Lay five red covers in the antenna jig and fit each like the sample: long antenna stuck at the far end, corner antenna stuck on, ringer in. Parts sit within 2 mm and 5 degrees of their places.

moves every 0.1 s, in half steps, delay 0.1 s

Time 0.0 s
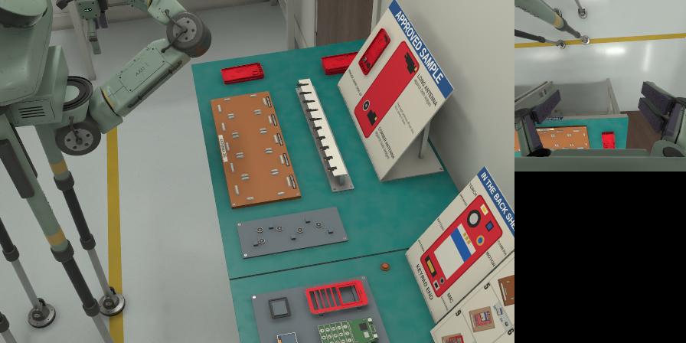C544 R380746640500600500489500599120e451716593

hold
B504502501
B515507504
B529514507
B541520510
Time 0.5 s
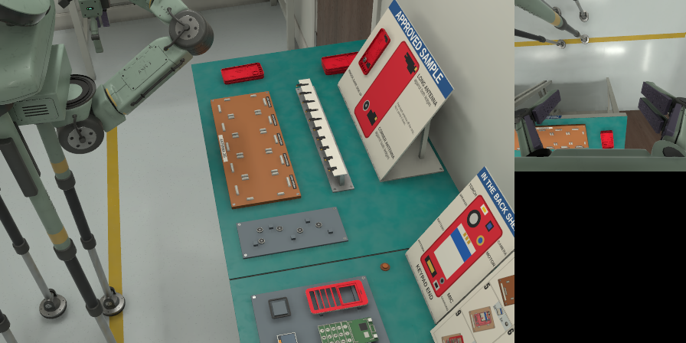C544 R382746643500600500488500599120e453716595

B549524511
B552526512
B550525512
B542522510
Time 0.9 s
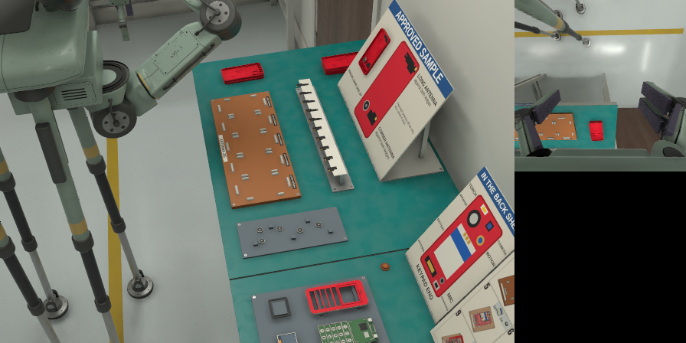C544 R399746658500600500485500599120e469716611

B531516508
B516508504
hold
hold
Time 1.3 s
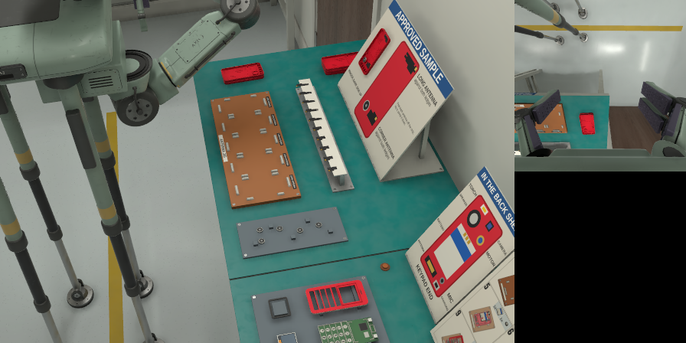C544 R408747666499600500483500598120e481716623

hold
hold
hold
hold
R521498501500500500462
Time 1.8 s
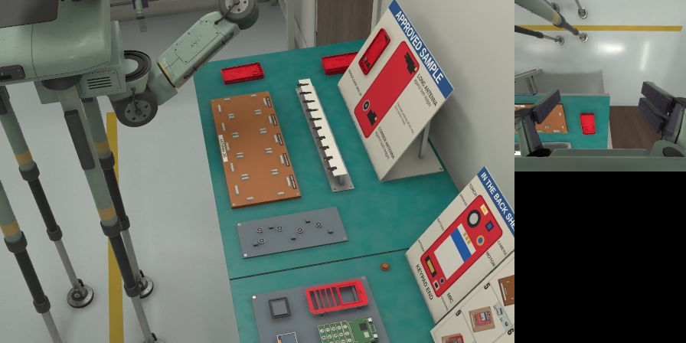C544 R407746666500600500483500599120e481716622

R546496502
R578500502
R597506503e536514430
R609510503e537512415
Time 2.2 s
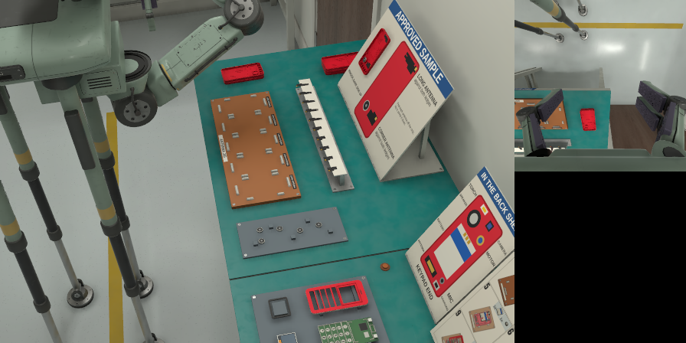C544 R416746666500600500483500598110e485719618

R612510502e526502414
R611512504e521508423
R609512505e511496427
R611514504e511506438
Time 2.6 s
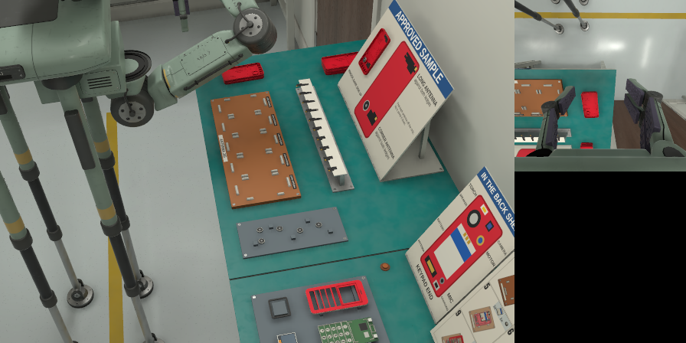C544 R440748667499600500483500598082e491721600

R609514503e507502443
R609518503e503500450
R609518505e505508463
R609518505501498498500e503504469
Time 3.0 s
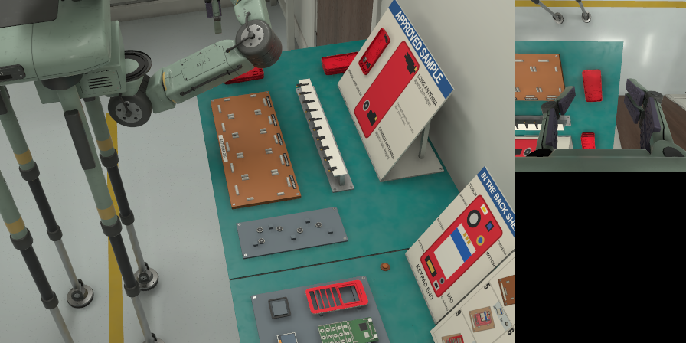C544 R463752667499600500483500599082e493722588

R609520505e497494473
R609518503
R611520504
R609522505
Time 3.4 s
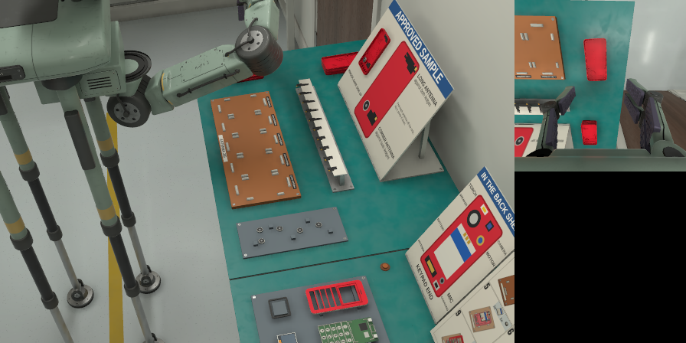C544 R486756668499600500482500598082e493723582

R609524505
R606526506
R608528507
R608530507
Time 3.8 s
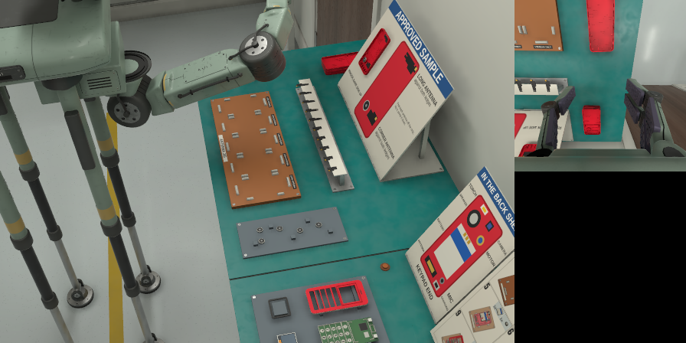C544 R509760668499600500482500598082e495728584

R606530506
R605534508
R604540507
R600546506
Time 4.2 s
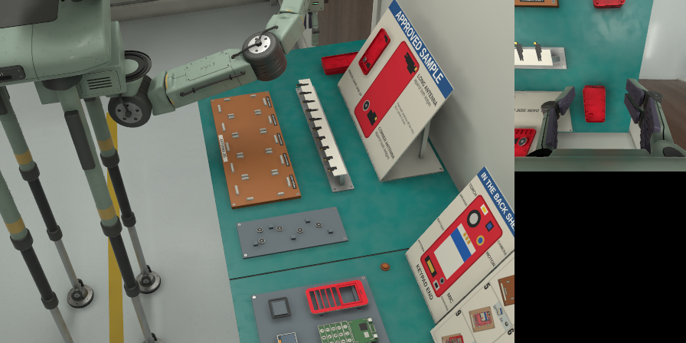C544 R529766669498600500482500598082e496732591

R594552506
R570554506
R545552505
R521538505
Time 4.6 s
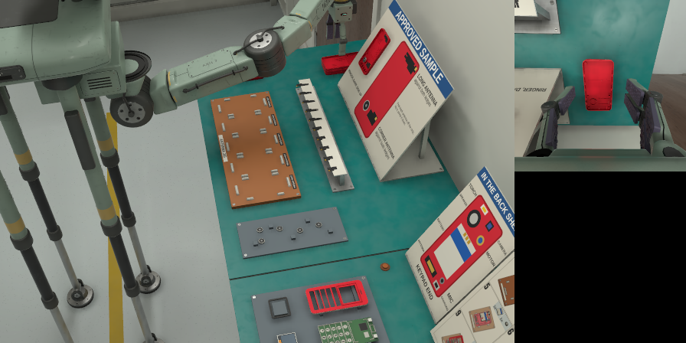C544 R551777669498600500482500598082e496737601

R506522506
R499510504
R499504502
hold
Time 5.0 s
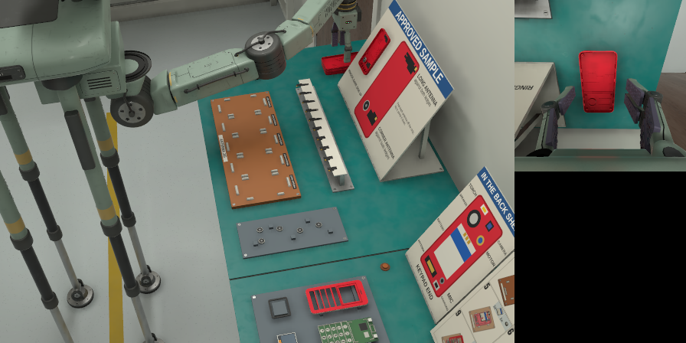C544 R554783670499600500482500598082e496740602

hold
hold
R501516498501498498500
R502532494
R502532494
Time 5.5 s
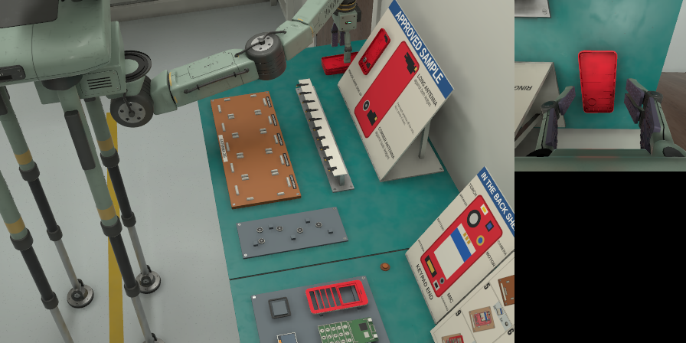C544 R554783670500600500482500598082e497740601

R503520499
R500510500
R500504500
hold
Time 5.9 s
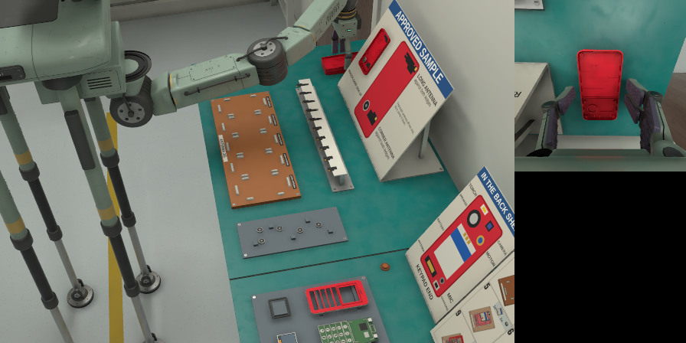C544 R554789669501600500481500598082e497743600

R500500500498500499476
hold
hold
hold
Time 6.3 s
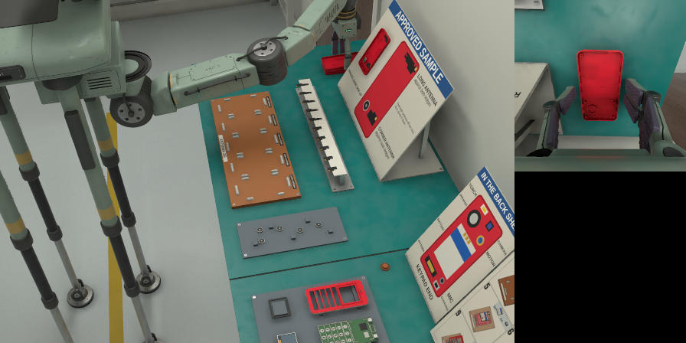C544 R554789669501600500481500598076e497743600

hold
hold
hold
hold
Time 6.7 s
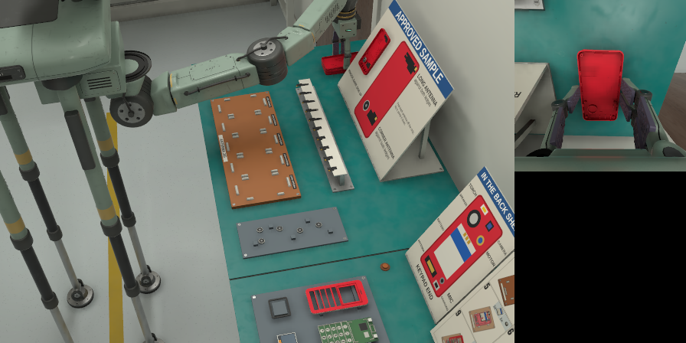C544 R554789669501600500481500598064e497743600

R500500500500500500490
hold
hold
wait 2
R491486501500508500500
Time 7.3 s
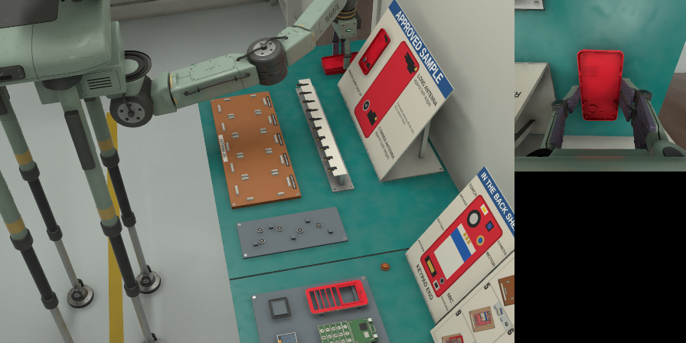C544 R554789669501600500481500598064e497743600

R480472502500520500500
R466470501500530500500
R454478498502538501500
R446484498501540503500
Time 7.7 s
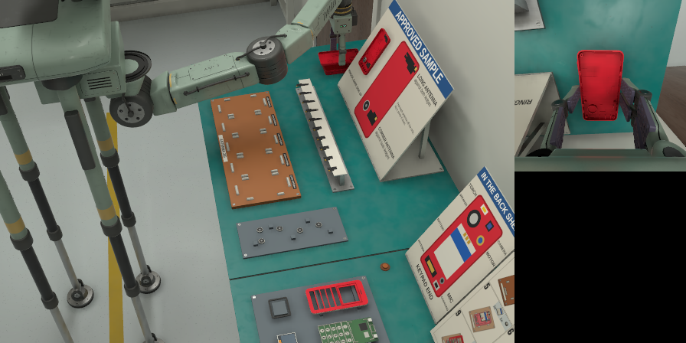C544 R550785669501600500494500600064e497740598

R446486496499538502500
R445490493499540502500
R446492489499540502500
R445492487501540503500
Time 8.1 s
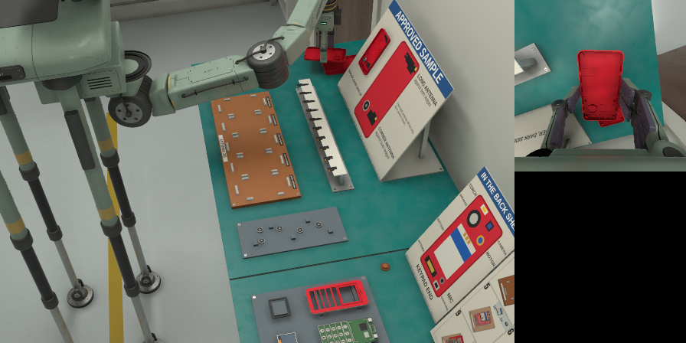C544 R539782669501600500523500597064e498739590

R445492487502540501500
R447494481500538500500
R449494477499538502500
R452496474499540502500
